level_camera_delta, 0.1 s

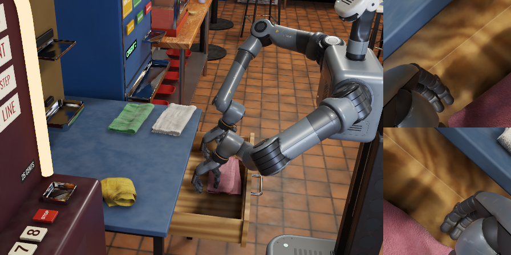R 130 1039 1649, 17 99 -2, -98 17 13, 39, tips 17 19 124, 26 74 125, 6 74 125, -15 74 121. L 99 1047 1444, 17 99 -4, 98 -17 -11, 39, tips 17 -19 123, 26 -75 124, 6 -74 124, -15 -74 121. Base. Camera 1705, 2 48 88, 100 -3 0

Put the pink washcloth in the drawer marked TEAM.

R499489500501500504499t500500500i500500500m500500500r500500500 L499489500500500504500t500500500i500500500m500500500r500500500 B500500500
